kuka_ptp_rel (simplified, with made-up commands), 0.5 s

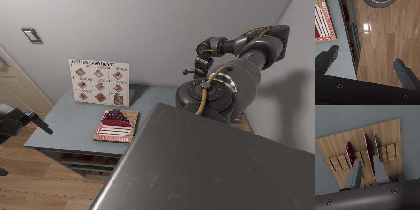R joints 82 116 -106 94 -66 2 -131, 116 -727 154, 0 0 -100, 34 -94 0, 24. L joints 135 -11 -122 95 -44 40 -159, 453 -56 394, 0 0 -100, 0 100 0, 110. Torso joints 857. Base. Head -66 49. Camera 81 -72 730, 27 -60 -75, -91 -41 0

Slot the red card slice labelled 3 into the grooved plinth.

R: PTP_REL {A1 -0.44, A2 0.30, A3 -0.02, A4 -1.25, A5 0.41, A6 0.76, A7 -1.42}
L: PTP_REL {A1 0.09, A2 -0.02, A3 0.13, A4 0.13, A5 -0.03, A6 -0.05, A7 0.15}
